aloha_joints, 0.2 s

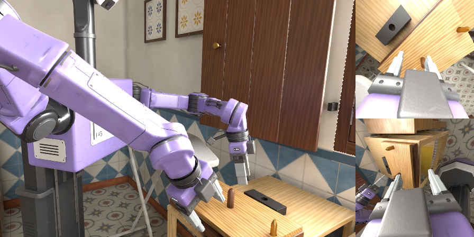R joints 149 44 16 120 -26 -26 52, 492 -180 167, 28 50 -82, -41 -71 -57, 70. L joints 83 33 96 95 -72 -108 93, 553 104 143, 20 4 -98, -6 -100 -5, 58. Torso joints 704. Base. Camera 585 -712 476, -30 94 -19, 95 31 2
[1.457, 0.570, 1.674, 1.660, -1.253, -1.891, 1.622, 0.61, 2.593, 0.770, 0.280, 2.095, -0.462, -0.458, 0.914, 0.75, 0.704, 0.000, 0.000, 0.000]

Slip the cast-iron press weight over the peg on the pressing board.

[1.428, 0.592, 1.727, 1.541, -1.190, -1.904, 1.271, 0.61, 2.596, 0.771, 0.280, 2.095, -0.460, -0.462, 0.915, 0.75, 0.704, 0.000, 0.000, 0.000]
